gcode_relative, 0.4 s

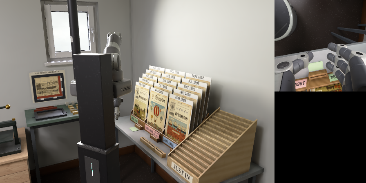R 484 308 147, 9 8 -99, 67 74 12, 37, tips 0 -31 176, 30 28 178, 0 29 178, -30 29 178. Base. Camera -1078 -909 820, 82 52 -23, 53 -85 -3

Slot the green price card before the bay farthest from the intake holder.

G91 G1 X-1.4 Y-22.0 Z-1.1 A-8.2 B0.3 C28.2 S36.3
